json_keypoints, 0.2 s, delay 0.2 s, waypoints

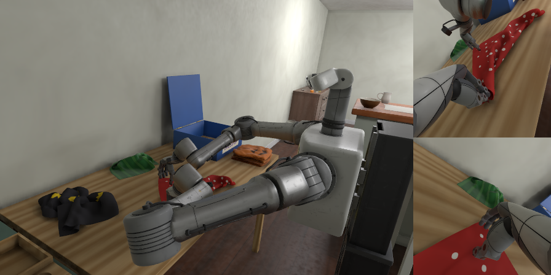R 737 -60 808, 6 -3 -100, 94 -32 7, 55, tips 13 15 134, 25 86 136, 7 86 135, -11 86 131. L 511 157 818, 0 0 -100, -82 58 0, 0, tips 19 -50 133, 28 -55 136, 5 -51 136, -11 -52 131. Base. Camera -2 921 1426, 45 -84 -31, -87 -50 7
{"right": {"points": [729.3, -57.4, 927.5, 701.7, -48.5, 805.2, 772.4, -72.4, 810.4], "thumb": [12.7, 15.2, 134.4], "index": [25.1, 86.4, 135.8], "middle": [6.5, 86.0, 135.1], "ring": [-11.3, 86.1, 131.4]}, "left": {"points": [511.1, 157.0, 937.6, 502.8, 162.6, 817.6, 519.2, 151.1, 817.6], "thumb": [18.6, -50.1, 133.0], "index": [27.7, -55.4, 136.1], "middle": [5.3, -51.2, 135.6], "ring": [-11.1, -51.5, 131.2]}, "base": [0.0, 0.0, 0.000]}

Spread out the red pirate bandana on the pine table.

{"right": {"points": [737.0, -61.1, 938.5, 705.7, -53.2, 817.1, 778.1, -70.9, 820.2], "thumb": [12.6, 15.2, 134.4], "index": [25.1, 86.5, 135.8], "middle": [6.5, 86.4, 135.4], "ring": [-11.3, 86.7, 131.4]}, "left": {"points": [511.6, 155.6, 937.6, 503.0, 162.2, 817.7, 519.4, 150.5, 817.5], "thumb": [23.5, -86.6, 110.2], "index": [17.9, -28.8, 122.3], "middle": [5.4, -38.3, 127.7], "ring": [-11.1, -51.9, 131.3]}, "base": [0.0, -0.8, 0.000]}
